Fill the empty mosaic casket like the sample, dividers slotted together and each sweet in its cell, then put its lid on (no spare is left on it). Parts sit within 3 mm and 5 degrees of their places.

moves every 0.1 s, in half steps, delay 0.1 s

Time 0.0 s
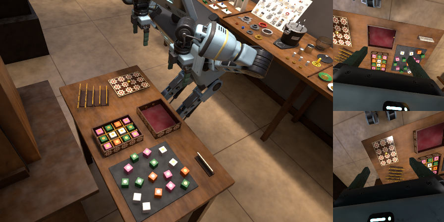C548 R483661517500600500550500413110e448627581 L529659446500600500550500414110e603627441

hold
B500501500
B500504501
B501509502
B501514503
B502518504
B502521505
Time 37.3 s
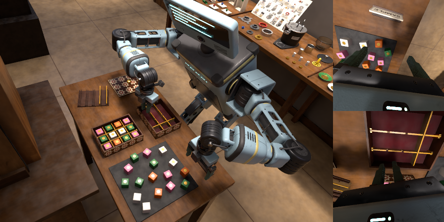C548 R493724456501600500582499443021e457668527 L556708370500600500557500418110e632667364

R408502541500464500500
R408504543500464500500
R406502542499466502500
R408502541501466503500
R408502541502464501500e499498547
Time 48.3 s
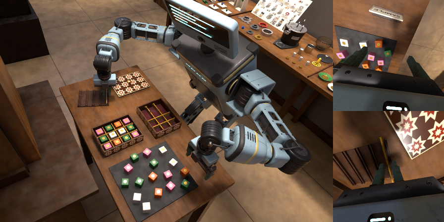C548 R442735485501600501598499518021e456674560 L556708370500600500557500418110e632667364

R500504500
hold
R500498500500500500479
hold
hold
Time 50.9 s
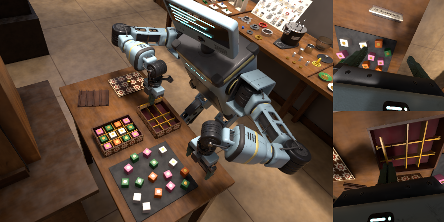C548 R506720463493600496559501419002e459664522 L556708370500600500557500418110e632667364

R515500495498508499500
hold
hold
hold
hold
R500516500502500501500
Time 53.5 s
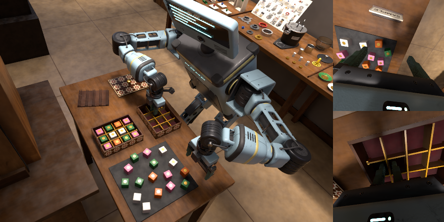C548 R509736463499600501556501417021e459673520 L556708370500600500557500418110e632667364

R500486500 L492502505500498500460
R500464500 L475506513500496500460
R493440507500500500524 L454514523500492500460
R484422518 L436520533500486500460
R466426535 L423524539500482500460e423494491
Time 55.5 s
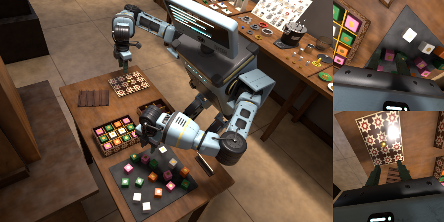C548 R462706509500600500556500417045e464665584 L505723396500600500584500446041e578670369

hold
hold
L499500494499528502500
L498500492499558502500
L498500492500570500500e500496500
L499500490500570500500
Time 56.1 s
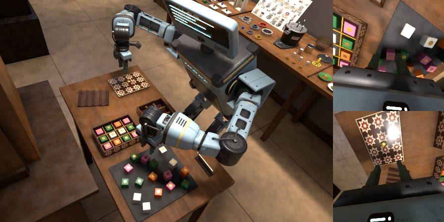C548 R462706509500600500556500417045e464665584 L505723395499600500566500425041e579670369

L498498489500570500500
L498500489500570500500
L496500491499570502500
L498500492499568502500e500496500
L499500490498568499500
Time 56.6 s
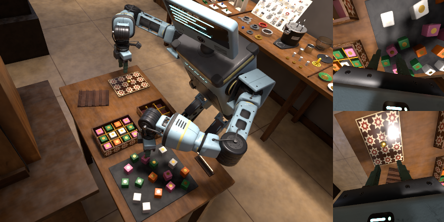C548 R462706509500600500556500417045e464665584 L504723392499600500505500400041e579670369

L499500490498570499500
L498500492500568500500
L498500492499560502500e500496500
L499500494499538502500
hold
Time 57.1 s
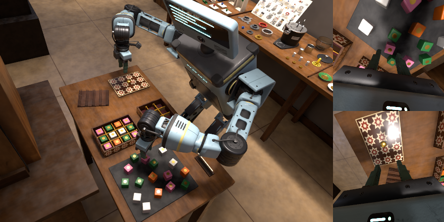C548 R462706509500600500556500417045e464665584 L504723389499600500446499416041e579670369

hold
hold
hold
L501516498498498499500
L500530496
L499536497498498499500
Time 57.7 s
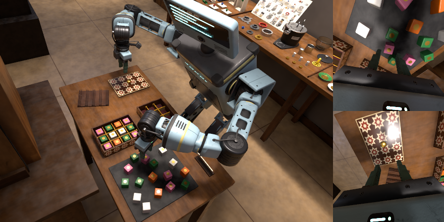C548 R462706509500600500556500417045e464665584 L504725389500600499446499416041e579671369

L500532500498498499497
L500522500
L500510500
L500504500500500500497
hold
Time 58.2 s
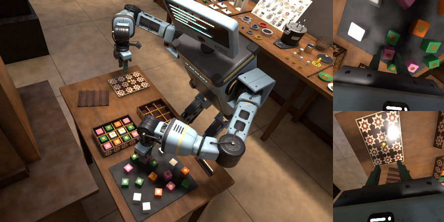C548 R462706509500600500556500417045e464665584 L504731389500600498447499415035e579674369

L500500500500500500497
hold
L500500500500500500497
hold
L500496500500500500497
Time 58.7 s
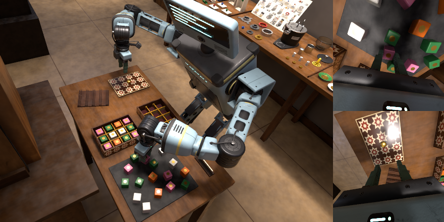C548 R462706509500600500556500417045e464665584 L504731389500600498447499415030e579674369

L500476500
L500454504502500501497
L498442525503490499500
L496440550503476499500e479468510
L491462580503462499500e471476515
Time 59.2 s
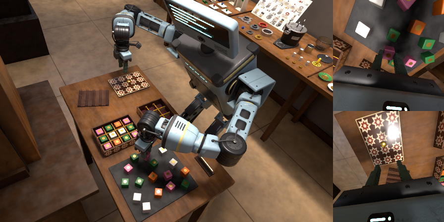C548 R462706509500600500556500417045e464665584 L504721392500600500452500412029e577669370

L490488601504452500500e461492520
L488502611506448499500e456500524
L488502611506446499500e454500527
L488502611507446500500e451500533
L488502611506448502500e451498535
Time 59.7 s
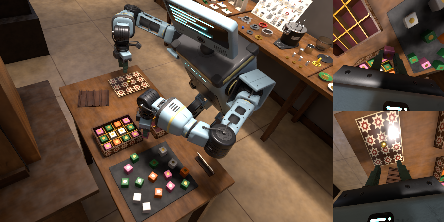C548 R462706509500600500556500417045e464665584 L501719421499600503496503400029e564667377

L489502609504448500500e447498542
L489502609506446499500e446496546
L489502607507448500500
L490502598506452502500
L492502571504464500500
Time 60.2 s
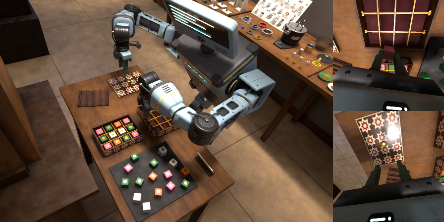C548 R462706509500600500556500417045e464665584 L497719453496600508547509412029e550667390

L495500544503478499500
L497500519502490501500
hold
L500500500
hold
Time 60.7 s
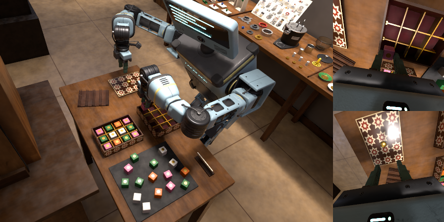C548 R462706509500600500556500417045e464665584 L497719459494599508556510418029e548667393

hold
L501510503
L501524503502502501500
L501536503
L500544500
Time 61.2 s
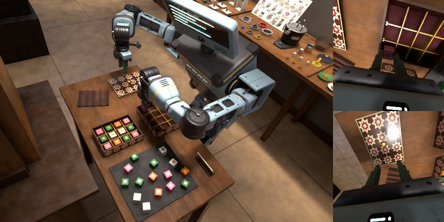C548 R462706509500600500556500417045e464665584 L497724460494599509555511417029e547670393

L500540500
L500532500
L500518500
L497508501500500500504
hold
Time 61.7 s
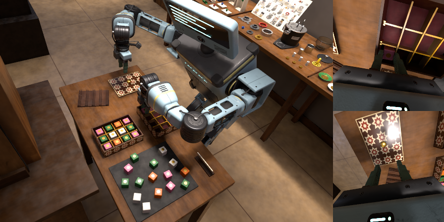C548 R462706509500600500556500417045e464665584 L497731460494599509555511417031e547674393

L500500500
hold
hold
hold
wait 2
L501478498e500480500
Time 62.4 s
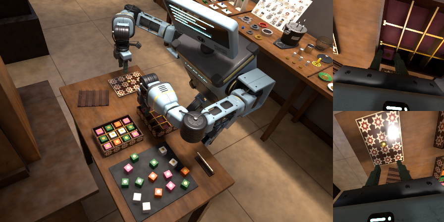C548 R462706509500600500556500417045e464665584 L497731460494599509555511417033e547674393

L502458494500500500507
L499454464498500499500
L497464431497498498500
L493480407497496498500
L492498398497496498500
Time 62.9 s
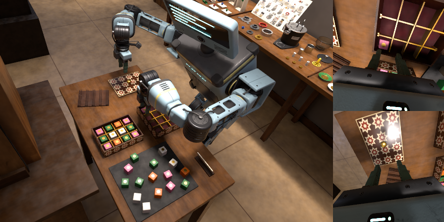C548 R462706509500600500556500417045e464665584 L496722446495600507556509418040e553668387

L492506393495496497500e542500460
L492506393495496497500e538496467
L490504394495496497500e534496472
L490504394495496497500
L492506393495496497500
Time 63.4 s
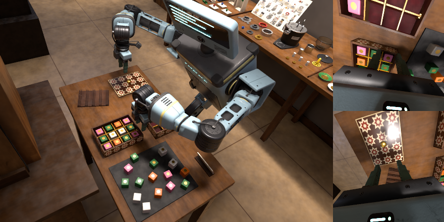C548 R462706509500600500556500417045e464665584 L494723417498600503560504420040e563668378

L491506395495496497500
L493504400495496497500
L493504407496496500500
L494502432496498500500e508492495
L496502457e504494498
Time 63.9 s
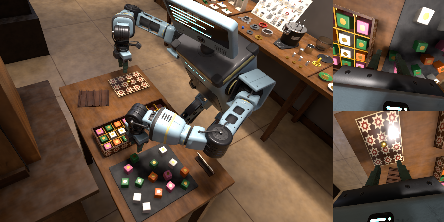C548 R462706509500600500556500417045e464665584 L492724393500600500562500422040e567669375

L497500482
L500500496500498500500
L498496499
hold
hold
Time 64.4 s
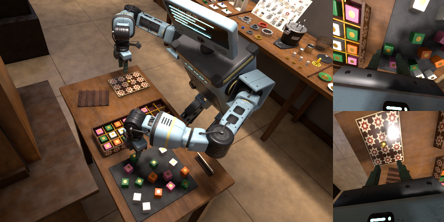C548 R462706509500600500556500417045e464665584 L492724389500600499563499422040e568669375

hold
L501512503
L501524503
L500530500
L500530500500502500497
L500520500
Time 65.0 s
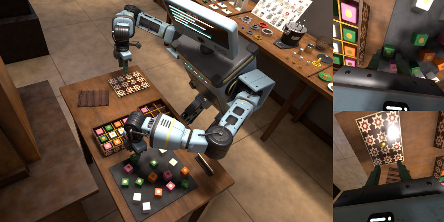C548 R462706509500600500556500417045e464665584 L492730389500600499562499422040e567672375

L500510500
L500504500500500500497
hold
L500500500500498500497
hold
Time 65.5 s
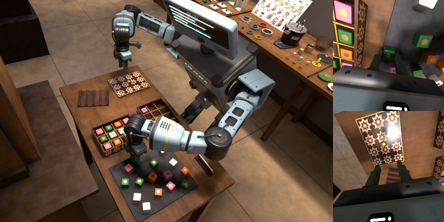C548 R462706509500600500556500417045e464665584 L492732389500600499562499422031e567672375

L500500500500500500497
hold
L500496500500500500497
L500478500
L501456503
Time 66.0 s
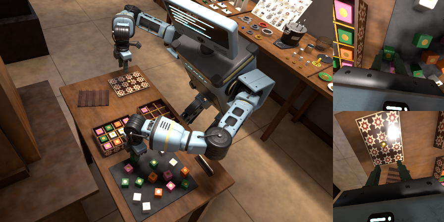C548 R462706509500600500556500417045e464665584 L492730389500600499563499422029e567672375

L504440519500502500497e504464500
L509434541
L514458571502502501500
L520488596503504502500
L521502604505504503500
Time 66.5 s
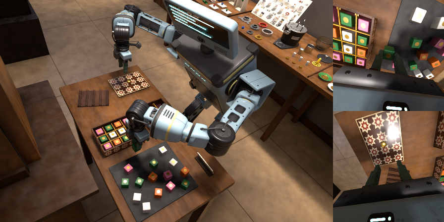C548 R462706509500600500556500417045e464665584 L495718404499600500561501421029e567666376

L520502606505502503500
L520502606505502503500e478494517
L520502606503504502500
L521502604503504502500
L521504604506504502500
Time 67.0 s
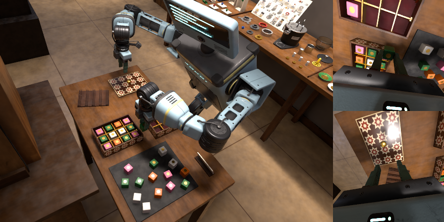C548 R462706509500600500556500417045e464665584 L500718433496600504558505419029e561665380

L520502603506504502500
L521502604505504503500
L519500600
L518500590503502502500e461492542
L513500568503502502500
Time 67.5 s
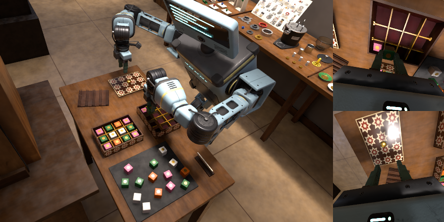C548 R462706509500600500556500417045e464665584 L506719461493599508556510418029e550665390

L509502541
L503500518
hold
L500500500
hold
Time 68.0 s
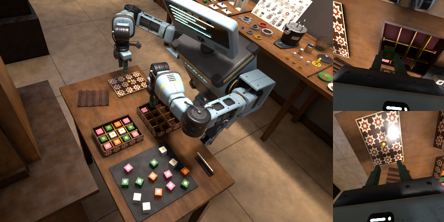C548 R462706509500600500556500417045e464665584 L507719466493599509556511418029e548665393

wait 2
L500512500502502501500
L499528502
L500540500
L500542500
L500538500
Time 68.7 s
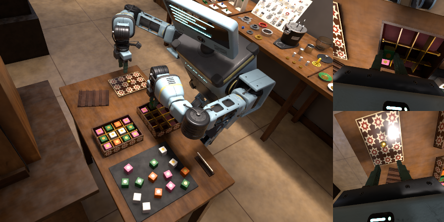C548 R462706509500600500556500417045e464665584 L507726466493599509555512417029e548670393

L499532502
L499520502
L500508500500500500504
hold
hold
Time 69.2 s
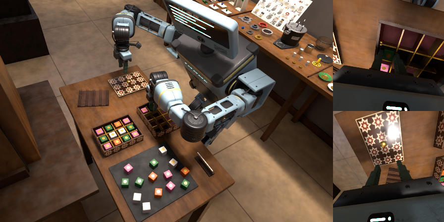C548 R462706509500600500556500417045e464665584 L507731467493599509555512417034e547673393

L500500500
hold
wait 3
L501478498
L500458493498500499507
L494454465498496499500e516466482
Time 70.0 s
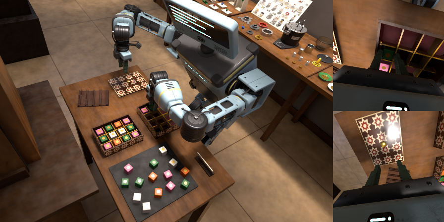C548 R462706509500600500556500417045e464665584 L507728466493599509555512417033e548670393

L485462434498494499500
L482480410497494498500
L479496399498492496500
L476502397498492496500
L476504397497492498500
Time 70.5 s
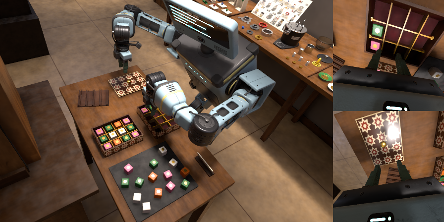C548 R462706509500600500556500417045e464665584 L501722442495600507560508421040e558668382

L477504395497492498500e534498472
L477504395497492498500e532496476
L476502397497492498500e526498481
L478504398497492498500
L478504398497492498500
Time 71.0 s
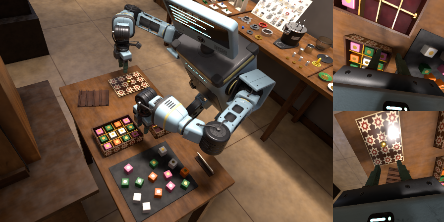C548 R462706509500600500556500417045e464665584 L496723416497600504566505425040e566668376

L477504395495492497500
L476502397497492498500
L477502399497492498500
L477504402497492498500e491496506
L479504411496492500500
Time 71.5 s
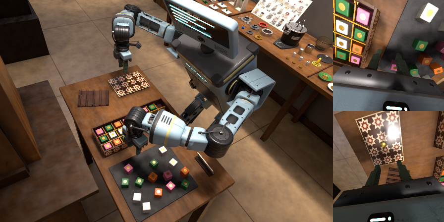C548 R462706509500600500556500417045e464665584 L490724388500600501571501430040e566669376

L484500433496494500500
L491500459
L495500482
hold
hold
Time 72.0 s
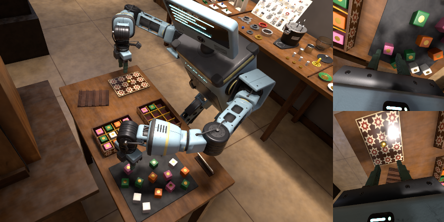C548 R462706509500600500556500417045e464665584 L487724375500600499574499432040e564669378

hold
hold
L500512500500498500500
L500526500
L500534500
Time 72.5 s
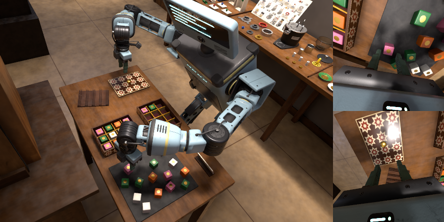C548 R462706509500600500556500417045e464665584 L487728375500600499574499433040e564670377

L500530500500500500497
L500520500
L500510500500500500497
L500504500500500500497
hold
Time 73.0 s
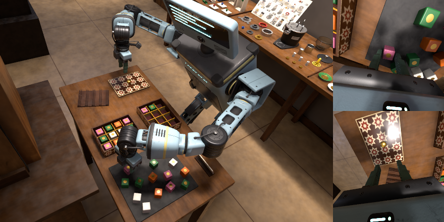C548 R462706509500600500556500417045e464665584 L487732375500600499574499433034e564673377

L500500500500500500497
hold
L500498500500500500497
hold
L500500500500500500497
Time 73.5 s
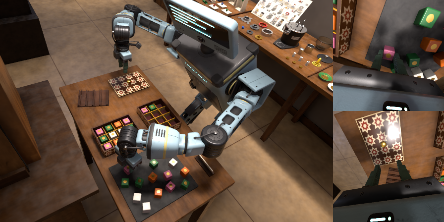C548 R462706509500600500556500417045e464665584 L487732375500600499574499433030e564673377

hold
L500488500
L500466500500500500497
L504446509500502500500
L511434528e510464495
L518444554502504501500e515466491
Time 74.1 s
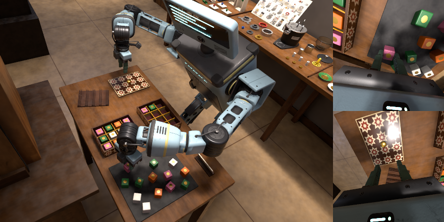C548 R462706509500600500556500417045e464665584 L487723376500600499574499432029e565667377

L525472583503506502500e519480489
L530496598503508502500
L531504603503508502500
L531504603503506502500
L531502603503506502500
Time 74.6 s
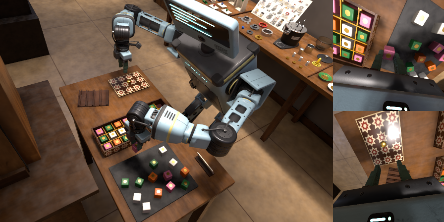C548 R462706509500600500556500417045e464665584 L495718403497600501569503428029e569665374

L531502603504508500500e492498505
L531502603504508500500e484494511
L531502603503508502500e479494515
L530500602503508502500
L531502603503508502500
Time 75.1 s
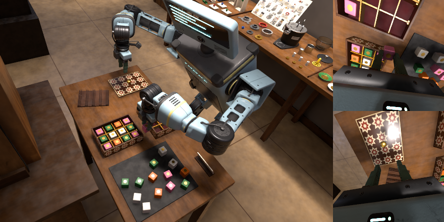C548 R462706509500600500556500417045e464665584 L503718429496600504564506423029e564665378

L531502603503508502500
L531502603504506500500
L530500602504506500500
L529500599503508502500e456494543
L529502595503508502500e458494544
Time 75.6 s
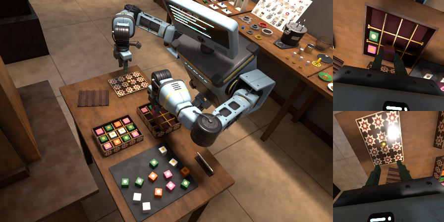C548 R462706509500600500556500417045e464665584 L512719457494600508559509420029e553664388

L524502577503506502500e464496541
L516500553502504501500
L508500529
L502500511
hold
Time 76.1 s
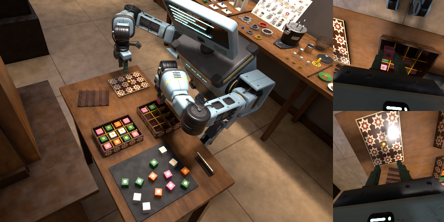C548 R462706509500600500556500417045e464665584 L516719473493599509555511417029e547664395

hold
hold
hold
L500516500
L500530500499500502500
L500540500
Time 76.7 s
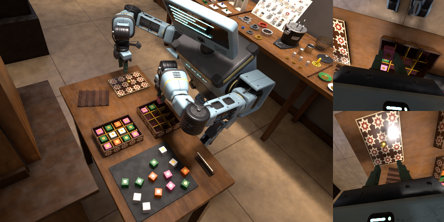C548 R462706509500600500556500417045e464665584 L516721473493599509555511417029e546665395

L500542500
L500540500
L499532502
L499520502
L500508500500500500504
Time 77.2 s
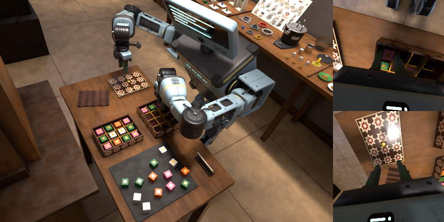C548 R462706509500600500556500417045e464665584 L516731473493599509555511417029e546671395

L500502500
hold
hold
hold
hold
L501478498
